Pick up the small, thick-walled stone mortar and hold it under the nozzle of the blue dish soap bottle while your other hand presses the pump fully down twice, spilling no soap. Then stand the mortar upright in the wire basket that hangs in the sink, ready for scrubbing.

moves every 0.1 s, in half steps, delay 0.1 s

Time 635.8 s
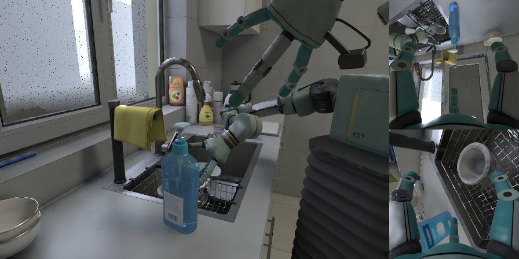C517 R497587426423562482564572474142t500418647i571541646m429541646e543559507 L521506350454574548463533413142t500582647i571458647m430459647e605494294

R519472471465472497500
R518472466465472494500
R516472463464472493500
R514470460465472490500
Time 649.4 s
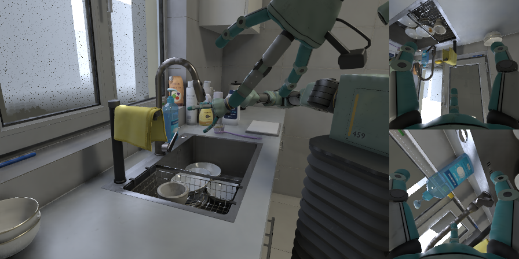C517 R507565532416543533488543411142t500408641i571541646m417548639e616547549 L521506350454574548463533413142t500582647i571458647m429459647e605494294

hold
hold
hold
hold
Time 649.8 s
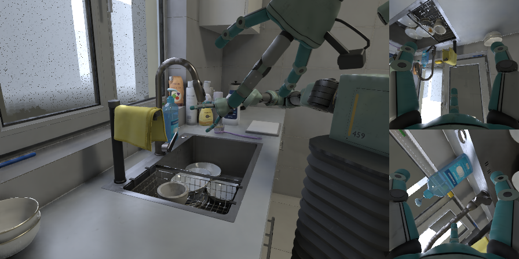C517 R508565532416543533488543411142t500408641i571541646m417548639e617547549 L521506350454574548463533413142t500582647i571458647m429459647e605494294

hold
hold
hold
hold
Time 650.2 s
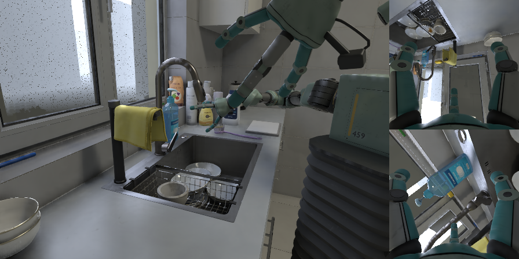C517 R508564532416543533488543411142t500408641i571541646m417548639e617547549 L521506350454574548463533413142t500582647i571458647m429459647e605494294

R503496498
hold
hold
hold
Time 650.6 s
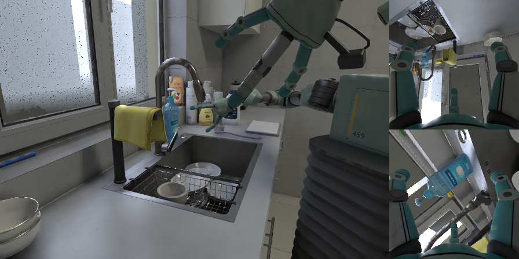C517 R508564532416543533488543411142t500408641i571541646m417548639e617547549 L521506350454574548463533413142t500582647i571458647m429459647e605494294

hold
hold
hold
hold
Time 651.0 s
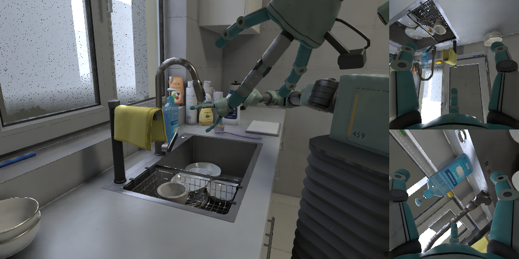C517 R508564532416543533488543411142t500408641i571541646m417548639e617547549 L521506350454574548463533413142t500582647i571458647m429459647e605494294

done
